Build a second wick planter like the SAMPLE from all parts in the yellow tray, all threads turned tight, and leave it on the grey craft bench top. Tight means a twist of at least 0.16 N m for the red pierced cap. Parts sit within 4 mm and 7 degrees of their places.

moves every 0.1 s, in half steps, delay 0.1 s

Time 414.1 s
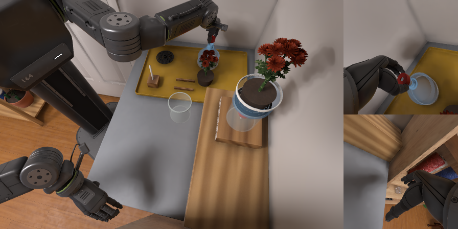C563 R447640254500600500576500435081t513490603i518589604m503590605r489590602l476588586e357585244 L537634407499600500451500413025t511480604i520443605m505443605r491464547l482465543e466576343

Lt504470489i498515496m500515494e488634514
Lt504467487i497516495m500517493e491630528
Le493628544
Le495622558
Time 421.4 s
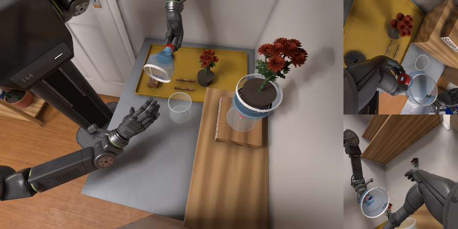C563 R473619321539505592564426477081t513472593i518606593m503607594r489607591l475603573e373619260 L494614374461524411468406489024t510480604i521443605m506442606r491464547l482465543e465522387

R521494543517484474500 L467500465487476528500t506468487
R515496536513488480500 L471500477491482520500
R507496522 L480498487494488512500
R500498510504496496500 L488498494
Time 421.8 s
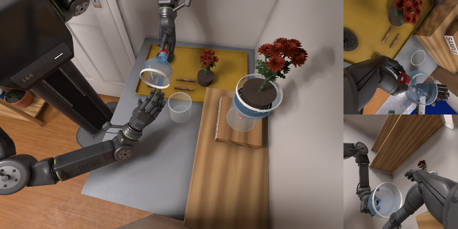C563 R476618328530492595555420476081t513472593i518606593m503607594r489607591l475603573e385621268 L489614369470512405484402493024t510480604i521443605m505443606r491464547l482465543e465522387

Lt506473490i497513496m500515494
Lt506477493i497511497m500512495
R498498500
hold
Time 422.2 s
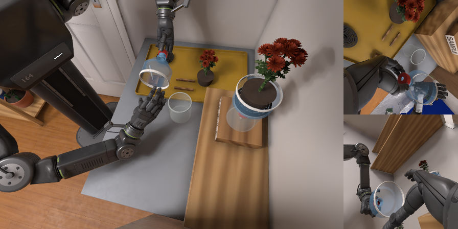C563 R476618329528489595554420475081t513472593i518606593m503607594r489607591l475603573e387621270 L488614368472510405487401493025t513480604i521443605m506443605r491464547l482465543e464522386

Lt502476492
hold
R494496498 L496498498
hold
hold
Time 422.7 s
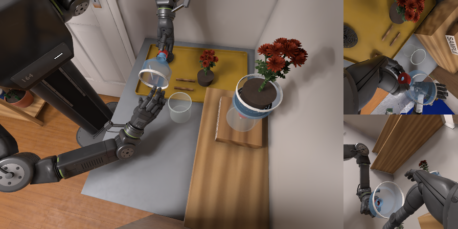C563 R476618329528490595554420475081t513472593i518606593m503607594r489607591l475603573e387621270 L488614368472510405487401493025t514480604i521442605m505443605r491464547l482465543e464522386

hold
R500498514 Lt500476492m500511496
R503496528
R507494540
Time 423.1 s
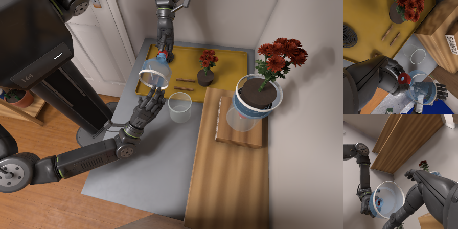C563 R476618330528490595554420475081t513472593i518606593m503607594r489607591l475603573e387621270 L488614368472510405487401493025t513480604i521442605m506443605r491464547l482465543e464522386

R509494544
R511494546
R511494546t500503502i500498502m500498502r500497502l501497503
R509494538t500505504i500496504m500496504r500495504l501495505
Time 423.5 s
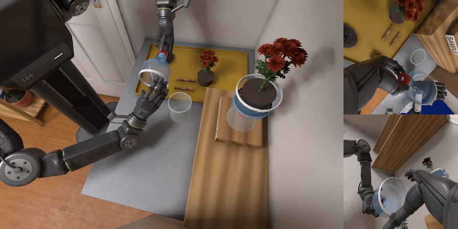C563 R479617338528489595554420475081t513472593i518606593m503607594r489607591l475603573e390623274 L488614368472510405487401493025t512480604i521442605m506443605r491464547l482465543e464522386

R505494528i500495504m500495504r500495504
Ri500493504m500494504r500495504l500496503
R498498506t500502501i500493505m500494504r500495504l500496503
Rt500498499i500499501m500495504r500494503l500496504
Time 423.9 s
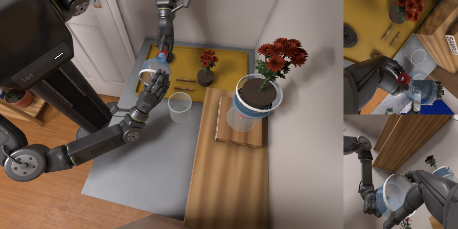C563 R480616342528490595554420475081t513477596i518600598m503601599r489601596l476596579e392624277 L488614368472510405487401493025t512480604i521442605m506443606r491464547l482465543e464522386

Rt500496497m500495503r500494504l500494505 Lt503477493m499512496
Ri500500499m500494503r500494503
Rm500494503r500495503l500496503
Rt500501500i500497501m500499500
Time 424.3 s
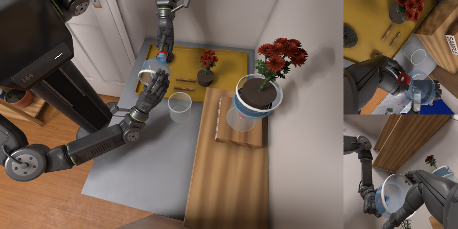C563 R480616343528490595554420475081t513473594i518600598m503594603r490593601l476590584e392624277 L488614368472511405487401493025t513480604i521443605m505443605r491464547l482465543e464522386

Rt500510505i500493503m500498500
Rt500519509i500488505m500494500
R496498500502500502500t500514506i500491504 L496498500498500498500
R498498500509498524500t499508503i499490504m500491502r500498500l501498501 L496498498494502482500
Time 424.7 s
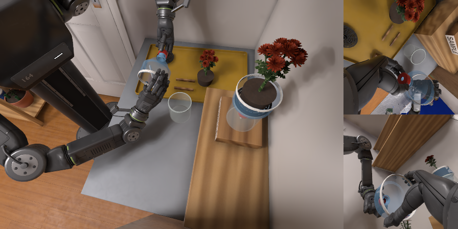C563 R480616343528490595554420475081t513483599i518594600m503592603r490591602l476589585e392624277 L488614368472511405487401493025t513480604i520443605m505443605r491464547l482465543e464522386

R498498500515494548500t499509503i499488505m500490503r500496500l501497502 L496498498489504464500
R498496500520492566500t499509503i499487505m500489503 L496498498485506452500t501475492i498513496
R498496500522490571500t499510503r500498500l500498501 L496498498485506448500t501471490i498515495m500513495
R498498502522490571500t498511503i499485505m500489502r500496501 L496500498485506448500t502469488i497516495m500515494e506500562
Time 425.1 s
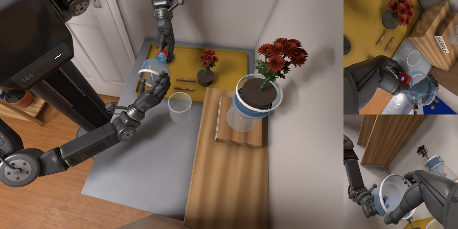C563 R480616342528489595575441471081t514485601i518594601m503590605r489588602l477586587e389624273 L488614368472510405466406500025t514480604i520442605m505443605r491464547l482465543e464521391

R498498502522490571500 L498498498485506448500t502467487i497517494
R498498502522492571500t498512503i499484504m501488501r500495501 L496498498483506446500
R498498502522492571500 L496498498483506446500
R498498500522490571500t498514503i499484504 L496498496483506446500
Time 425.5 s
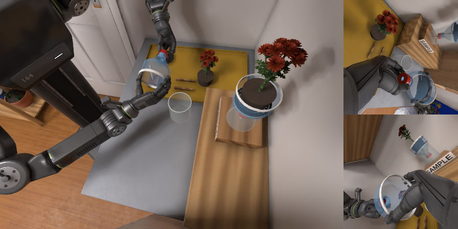C563 R481616342528488595594484470081t513485601i518593602m503590605r489586602l477585587e384623269 L488614368471510405439422510025t514480605i520442605m505443605r491464547l482465543e465522402

R500498500522490571500 L496498496485506446500
R500498500522490571500t498516503i499485504m500487501 L496498496485506446500
R500498502520490572500 L496498498485506448500
R500498502520490572500 L498498498483506448500
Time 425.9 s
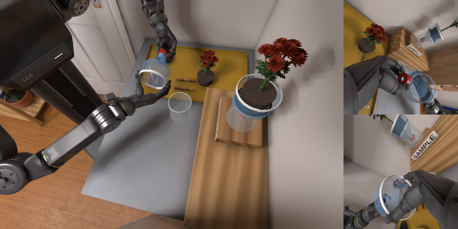C563 R481616342528488595592531477081t513486601i518592602m503589605r489586602l477585587e382625269 L488614367471510405418447519025t514480605i520443605m505443605r491464547l482465543e468526412

R500498502520492568500 L498500498485506450500t501467486e518544562
R498498502515494546500i500484504m501486501r501495501 L498500498489504464500
L496498498494502482500t500470488i498515495m500514494
R498496502502498506500 Lt500475491i498513496m500511496
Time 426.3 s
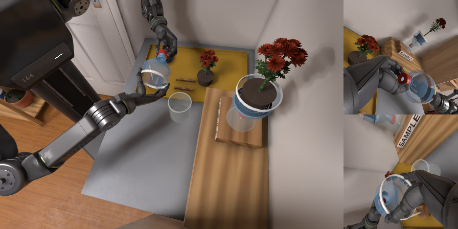C563 R481617342528488595576564486081t513486601i518592602m503589605r489586602l477585587e385622269 L488614368471511405407472525025t513480605i520443605m505443605r491464547l482465543e471532421

R498496500 Lt500472489i498514495m500513495
Lt501468487i498516495m500514494
Lt501474491i498512496m500511495
Lt501491498i499504499m500504499
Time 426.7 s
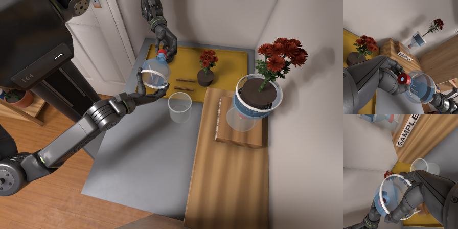C563 R481616342528488595575565486081t513486601i518592602m503589605r489586602l477585587e386621268 L488614367471510405407473526025t512480604i520443605m505443605r491464547l482465543e471533422

Lt501501500i500499500m499500500
Rr501494502 Lt501501500i500498500m500499500
Lt500501500i500498500m500498500
Lt500501500i500498500m500497500
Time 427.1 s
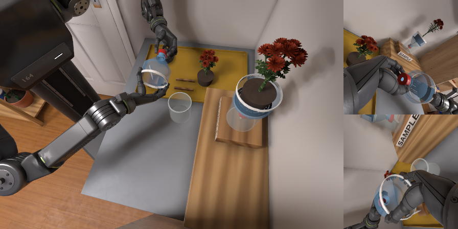C563 R481616342527488595575565487081t513486601i518591602m503589605r490586603l477585587e386621268 L488614367471510405407473526029t513483605i520441605m505442605r491464547l482465543e471533422

Lt500505499i500495500m500494500r500501501l500501501
Lt500509500i500489501m500489500r500500503l500500502
Lt500509500i500489501m500490500r500501503l500501503
Lt500505500i500494500r501503504l501502505
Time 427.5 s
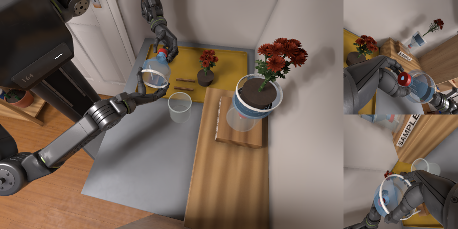C563 R481616342527488595575565487081t514486601i518591602m504589605r490586603l477585587e386621269 L488614367471510405407473526044t513490604i520432605m505433605r491464549l481465544e471533422

Lr500501505
Rm500485501 Lr500500504l500500502
R496498500498502494500 L496498500502500504500l500500501
R496498500489504464500 L496498500509498524500r500500502l500500501
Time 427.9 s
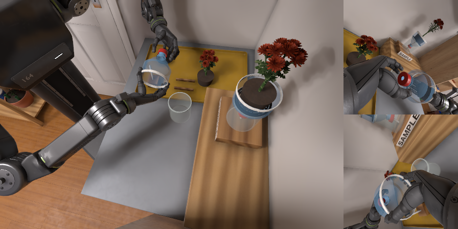C563 R481616342527488595575564487081t514486601i518591602m503589605r490585603l477585587e386621269 L488614367471510405407473526051t513493604i520429605m505429605r491466554l482467549e471533422

R496498500478508431500 L496498500515494548500
R494498500472510409500 L496498500520492566500
R494496500470512401500 L498498498522492571500l501500501
R494496500469514399500e516464482 L498498500524492571500
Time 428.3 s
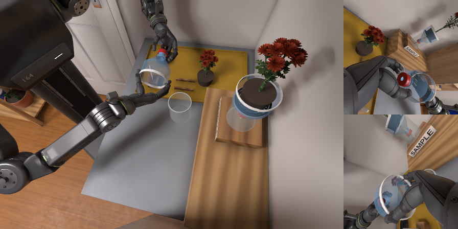C563 R481616342527489596594527477081t514486601i518591602m503589605r490585603l477585587e383625270 L488614367471510405419445520051t513493604i520429605m505429605r491466556l482467550e469527416

R496498498469514399500e528462489 L500500500524492571500
R494498498469512399500 L498500500524492573500
R492498502469510399500 L498498500524492573500
R490498504469510399500 L496498500524492573500
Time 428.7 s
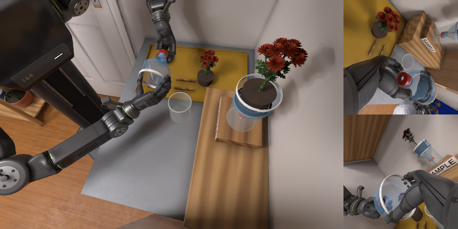C563 R481616342528490595588462470081t514486601i518591602m503589605r490585603l477585587e386620268 L488614367471510405451413506051t513493604i520429605m505429605r491466556l482467550e465521402

R490498504472510405500 L496498500522492567500
R492500502480506434500 L498498500515494548500
L498498500
hold
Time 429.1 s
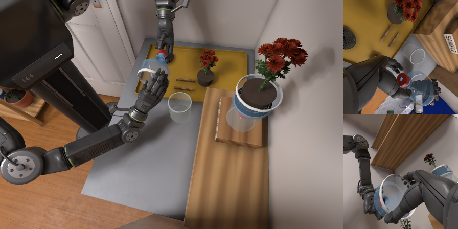C563 R480616342528491595556420476081t514486601i518591602m503589605r490585603l477585587e392621274 L488614367471511405486401493051t513493604i520429605m505429605r491466556l482467550e464522389

R496496500500500498500
hold
R498498500
L494502498
L490502498t500496500i500503500m500503500
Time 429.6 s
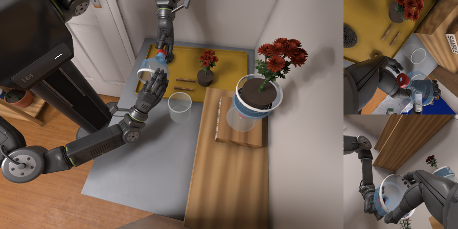C563 R480616343528491595554419476081t514486601i518591602m503589605r490585603l477585587e393621275 L488614367471510405487401493051t513493604i520429605m505429605r491466556l482467550e464522388

L488502500t500494500i500505500m500505500
L492500500t500494500i500505500
Lt500495500i500505500m500505500
Lt500496500i500505500m500505500
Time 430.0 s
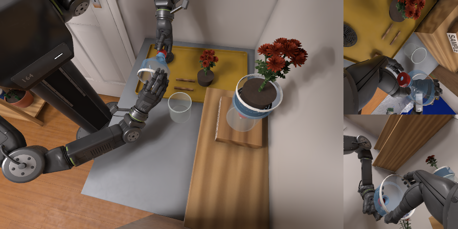C563 R480616343528491595554419476081t514486601i518591602m503589605r490585603l477585587e393621275 L487615367471510405487401493042t513488604i520433605m505433605r491466556l482467550e464522388

Lt500496500i500505500m500505500
Lt500497500i500505500m501505500
Lt500496500i500505500m501505500
Lt500496500i500505500m500505500
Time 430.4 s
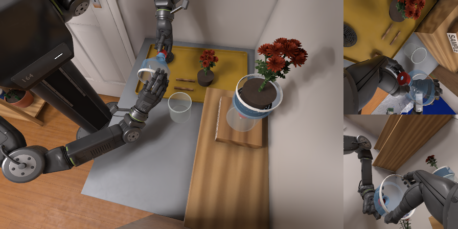C563 R480616343528491595554419476081t514486601i518591602m503589605r490585603l477585587e393621275 L487615367471510405487401493033t513484604i520439605m505439605r491466556l482467550e464522388

Lt500501500i500503500m500505500
Lt500494499i499503499m500503499
Lt502480495i498508498m500507497r500500498l500500498
Lt503468489i498513496m499512494
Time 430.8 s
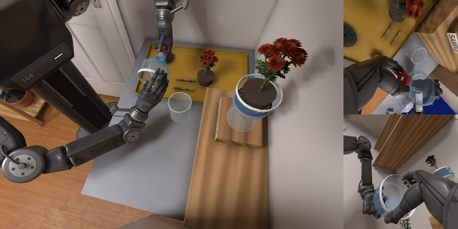C563 R480616343528491595554419476081t514486601i518591602m503589605r490585603l477585587e393621275 L487615367471510405487401493028t512483604i520443605m506444605r491466556l482467550e464522388

Ri499486504m501485502 Lt504466487i498516495m499515493r500500497
R496498500502500504500 L498498500500500498500i498518494m499516493l501500498
R498498498507498524500 L498498500496502482500r500500498
R498498498513494548500 L496498500491504464500r500500498l501500498e495490538
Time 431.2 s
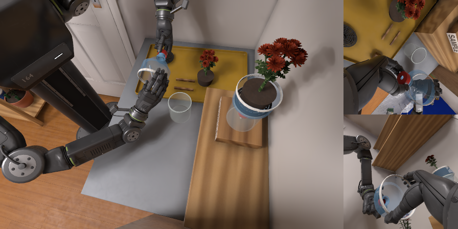C563 R480616343529491595556421476081t514486601i518592602m503589606r490585603l477585587e393621275 L487615367471511405486401493024t512480604i521443605m505445605r492466553l482467547e464522388

R498496498518492566500 L496496500487504452500t504468487r500500498l500500498
R498498500520492572500 L496496500487504448500
R498498500520492574500 L496498500487504446500m500514494r500500498l500500498e507502532
R498500500520492574500 L496500500487504446500e513508522
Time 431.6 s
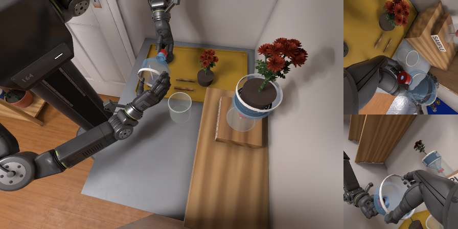C563 R480616342528491596579445472081t514486601i518592602m504589606r490585603l477585587e388621270 L487615367471511405462407501024t513480604i521443605m504445605r492466551l482467546e463520396

R498500498520492574500 L498500498487504446500
R498500498520492574500 L498498498487506446500i496519494r500499498l500499499
R498498500520492574500 L496498500487506446500
R498498502518492572500 L496498502487506446500
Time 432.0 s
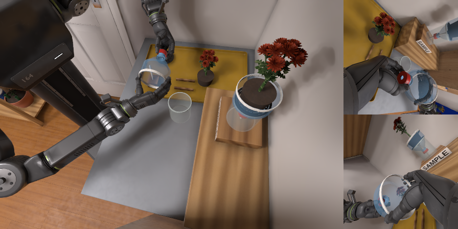C563 R481616342527492596595490472081t514486601i518592602m504589606r490585603l477585587e384621267 L487615367473512405435425509024t513480604i521442605m504445605r492466549l482466544e466522402

R498500500518492572500 L496498500485504448500e522530563
R498500500518494572500 L496498500485504448500e520534570
R498500498520494574500 L496498498485506446500
R498500500518494568500 L496498500487506450500e518542566
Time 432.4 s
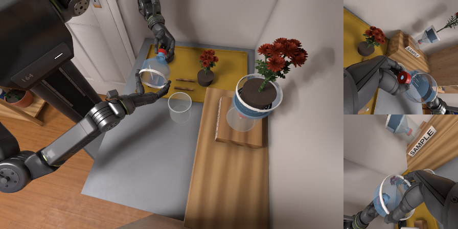C563 R481616342526493596589541479081t514486601i518591602m504588606r490585603l477585587e383626271 L487615367474513404413454518024t514480604i519442606m504445605r492465548l482466543e469527412

R498500500511496548500 L496498500491504464500t501468487i498520493r500499499l500499499
L496498500
hold
hold
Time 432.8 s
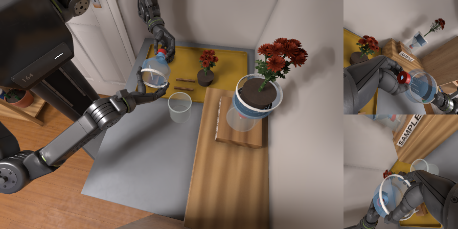C563 R481616343526493596575564485081t514485601i518591602m504588606r490585603l477585587e386622270 L487615367474513404406473521024t514480604i519442606m504445605r492465547l482465543e471532421

R498500498500500500500 Lt501469487r499499500
hold
hold
hold
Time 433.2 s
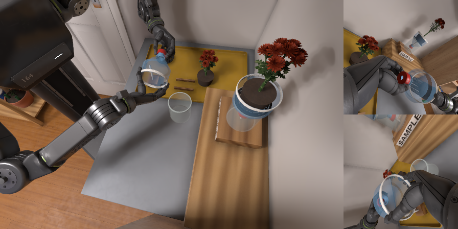C563 R481617342525492596575565485081t514485601i518591602m504588606r490585603l477585587e386622270 L487615367474513404406473521024t513480604i519442606m504445605r491464547l482465542e471532421

Lt500476492i499515496m500511496
Lt500491498i500505499m500504499
Lt500501500i500499500m500499500
Lt501501500i499499500
Lt500502500i499499500m500499500
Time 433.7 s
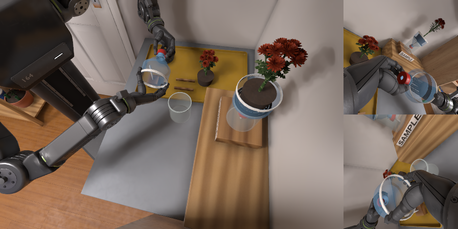C563 R481617342525492596575565485081t514485601i518591602m504588606r490585603l477585587e386622270 L487615367474513404406473521027t512481604i520441606m504444606r491464547l482465542e471532421

Lt500502500i499498500m500499500
Lt500505500i500495500m500495500r500501501l500500501
Lt500509500i500489499m501488499r500500503
Lt500509500i500490499m502485499r500500504l501502504
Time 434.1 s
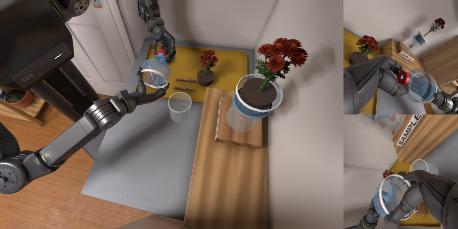C563 R481617342525493596575565485081t514485601i518591602m504588606r490585603l477585587e386622270 L487615367474513404406473522035t512485604i519436606m504439606r491464548l481465543e471532421

Li500495500m501491500r500501503l501502505
Lm501498500r501503504
Ri500486504m499486501r500496501 Lm500501500r500502503
R498498500498500494500 L498498500502498504500l500500501
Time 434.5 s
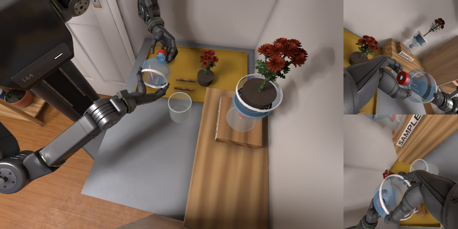C563 R481617342526493596575565485081t514485601i518591602m504588606r490585603l477585587e386622270 L487615367474513404406473522052t512493604i519428606m505428605r492467553l482467548e471532421

R498498500489504464500 L496498500507496524500i501500500r500500502l500500501
R496496500480508432500 L496498500513494548500l500500501
R494496500474510409500 L494496498520494566500l500500501
R492494500471510399500 L494496500522492571500r500499501e470448403
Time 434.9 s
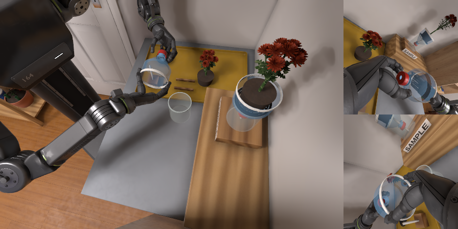C563 R481616342526494596588542479081t514485601i518592602m503588606r489585604l477585587e384624270 L487615367474513404412456518052t512493604i520429606m505429605r492467555l482467549e470529418

R494496500469512397500 L496496500522492573500
R496498498471514397500e521458479 L498498500522492573500
R494500498471512399500 L498498498522492573500
R490498502471510399500 L498498500522492573500
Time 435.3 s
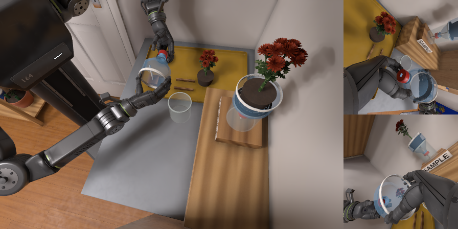C563 R481616342530494595593478470081t514485601i518592602m503588606r489585604l477585587e384623269 L486614367472513405440420506052t512493604i520429606m505429605r492466556l482467550e464521402

R490498504469510399500 L496496500522490573500
R490500504472508405500 L498496500522492569500e496506438
R492500502480506434500t496515504m501486501r502496501 L498498500515494548500
R494500502491502466500
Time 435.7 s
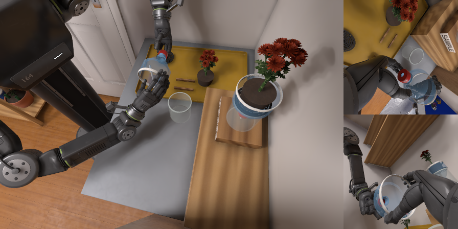C563 R480616342531493595561425474081t514485601i518592602m503588606r489585604l477585587e390621273 L486614367471514405480402492052t512493604i520429606m505429605r492466556l482467550e462520389

L496498500
hold
L496498500500500500500
R498498498t499517504r500497501
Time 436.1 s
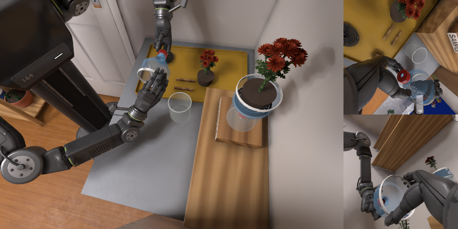C563 R480616343531492595554419476081t512483600i519591603m504588606r490585604l477585587e392622275 L486614367471514405486401490052t512493604i520429606m505429605r492466556l482467550e462520387

hold
hold
hold
L502500500
L508502502t500496500i500502499m500503500
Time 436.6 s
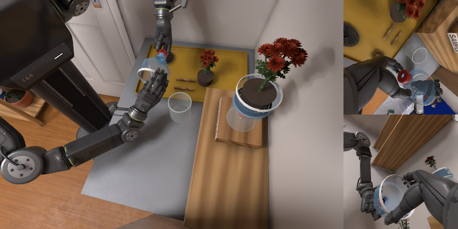C563 R480616343531492595554419476081t513484601i519592602m504588606r490585604l477585587e392622275 L486614367471514405486401490052t512493604i520429606m505429605r492466556l482467550e462520387

L508502502t500494500i500504499m500505500
Li500505500m500505500
Lt500495500i500505500m500505500
Lt500496500i500505500m500505500
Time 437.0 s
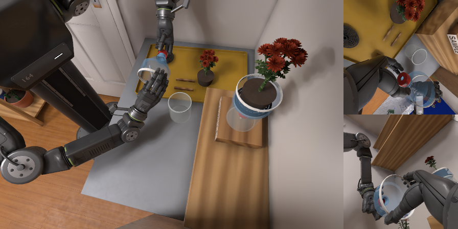C563 R480616343531492595554419475081t513485601i518592602m504588606r490585604l477585587e392622275 L488615367471514405486401490043t512488604i520432605m505433605r492466556l482467550e463521387

Rt499516503i498485503r501496501 Lt500496500i500505500m500505500
Lt500496500i500504500m500505500
Lt500496500i500504500m500505500
L498498500t500499500i500504500m500505500
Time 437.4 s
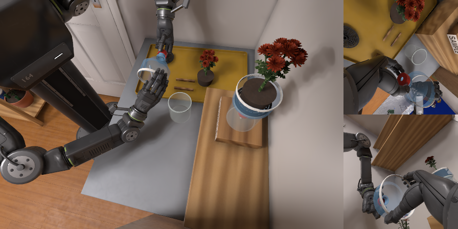C563 R480616343531492595554419475081t514486601i518591602m503589606r490585604l477585587e392622275 L488615367471514405486401490033t512484604i520439605m505439605r492466556l482467550e463521387

Lt500502500i500504500m500505500
Li500504500m500499500
Li500504500
Li500504500
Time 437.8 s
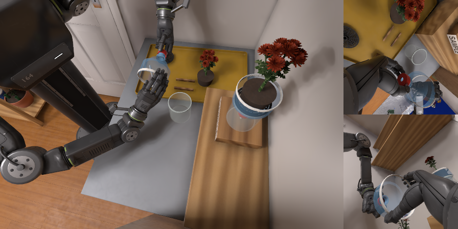C563 R480616342531492595554419475081t514486601i517591602m503589606r490586604l477585587e392622275 L488615367471514405486401490030t512485604i520443605m505443606r492466556l482467550e463521387

Lt500498500i499500500m500501500
Lt501488498i499504499m500506498r500500498
Lt502482496i499507498m500509497l501500498
R498498500500500504500 Lt501484497r500500497
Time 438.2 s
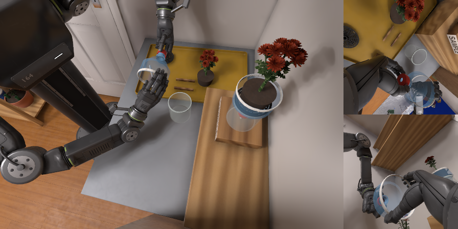C563 R480616343531492595554419475081t514486601i517591602m503589607r490585604l477585587e392622275 L488615367471514405486401490027t512483604i520445605m505443605r492466555l482467550e463521387

R498498500507498522500 Lt501482496i499509497m500509497
R498496498513496544500 Lt502479494i498511496m499510496r500500498l500500498
R498496498517496558500 Lt502477493i498512496m499511496r500500498
R498496498520496562500 Lr500500498l500500498
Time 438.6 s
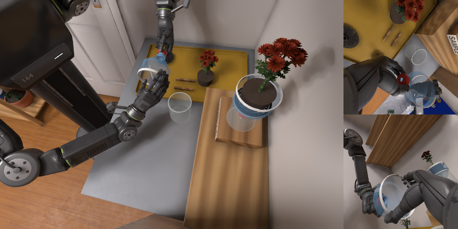C563 R480616343531493595567431473081t514486601i517591602m504588607r490585604l477585587e390622273 L488614367471513405486401490025t513482604i520445605m505444605r492466552l482467547e463521387

R500498498520496564500t496515504i500486504 Lt501475492i498512496m500511496r500500498l500499498
R500498498520496564500 Lt500472490i498514495m500512495r500500498
R500498498520496564500 Lt500469488i498516494m500514494r500500498l500499498
R498498500520496564500 Lr500499498
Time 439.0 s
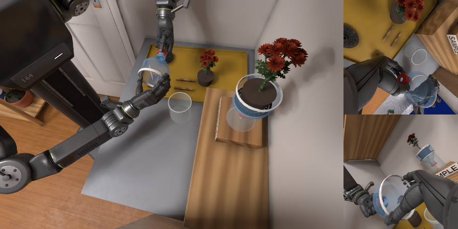C563 R481616342531494595587461469081t513484600i518590603m504588607r490585604l477585587e385622269 L488614367471513405486401490025t514482604i520445605m505444605r492466550l482466545e463521387

R498498500520494564500 L496498498
R498498500520494564500t499517504i499488503m499487500r500498500 Ll500499499
R498500498520496564500
R500502498520498564500e501528536 Lt500470489r500499499
